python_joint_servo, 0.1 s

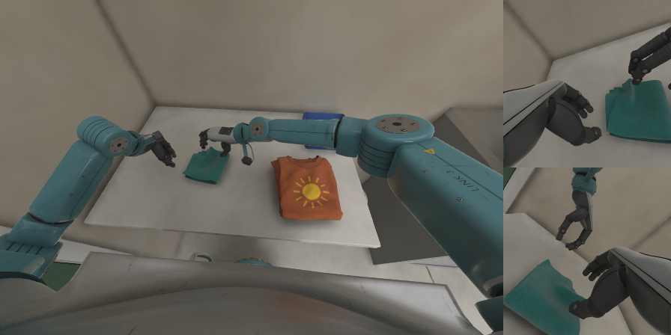R joints 80 3 -105 66 124 -12 -45, 499 174 937, 10 40 -91, 22 88 41, 54, tips 15 12 124, 22 81 126, 4 81 125. L joints 13 43 -8 122 35 -89 58, 440 304 943, -5 -31 -95, -89 -42 18, 30, tips 15 -24 124, 21 -69 125, 4 -69 125. Torso joints 358. Base. Head 5 56. Camera 122 6 1402, 56 4 -83, 8 -100 0
right.servo_j([1.397, 0.048, -1.832, 1.154, 2.158, -0.208, -0.794])
right.gripper.move(0.054)
right.move_thumb(0.015, 0.012, 0.124)
right.move_index(0.022, 0.081, 0.126)
right.move_middle(0.004, 0.081, 0.125)
left.servo_j([0.235, 0.755, -0.142, 2.132, 0.612, -1.546, 1.013])
left.gripper.move(0.030)
left.move_thumb(0.015, -0.024, 0.124)
left.move_index(0.021, -0.069, 0.125)
left.move_middle(0.004, -0.069, 0.125)
torso.move(0.358)
base.move(0.000, 0.000, 0.000)
head.move(0.080, 0.980)

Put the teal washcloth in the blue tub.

right.servo_j([1.393, 0.048, -1.828, 1.150, 2.158, -0.220, -0.799])
right.gripper.move(0.055)
left.move_thumb(0.015, -0.025, 0.124)
left.move_middle(0.004, -0.068, 0.125)
head.move(0.079, 0.980)
